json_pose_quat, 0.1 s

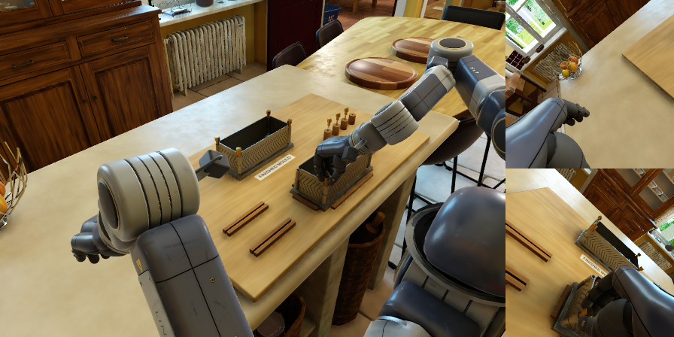R 419 -114 117, 5 -4 -100, 100 -5 6, 7, tips 15 36 124, 21 59 125, 4 57 126, -13 52 121, -28 55 109. L 419 403 269, 0 0 -100, -100 0 0, 96, tips 15 12 123, 21 -106 124, 4 -106 125, -13 -107 122, -28 -104 102. Base. Camera 81 538 677, 54 -60 -60, -75 -66 -1
{"right": {"position": [0.419, -0.114, 0.117], "rotation": [0.034, 0.724, 0.689, 0.006], "gripper": 0.007, "thumb": [0.015, 0.036, 0.124], "index": [0.021, 0.059, 0.125], "middle": [0.004, 0.057, 0.126], "ring": [-0.013, 0.052, 0.121], "little": [-0.028, 0.055, 0.109]}, "left": {"position": [0.419, 0.403, 0.269], "rotation": [0.001, 0.707, -0.707, -0.001], "gripper": 0.096, "thumb": [0.015, 0.012, 0.123], "index": [0.021, -0.106, 0.124], "middle": [0.004, -0.106, 0.125], "ring": [-0.013, -0.107, 0.122], "little": [-0.028, -0.104, 0.102]}, "base": [0.000, 0.000, 0.000]}

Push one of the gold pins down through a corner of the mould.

{"right": {"position": [0.418, -0.113, 0.117], "rotation": [0.034, 0.724, 0.689, 0.005], "gripper": 0.000, "thumb": [0.015, 0.044, 0.122], "index": [0.020, 0.056, 0.125], "middle": [0.004, 0.055, 0.125], "little": [-0.028, 0.054, 0.109]}}
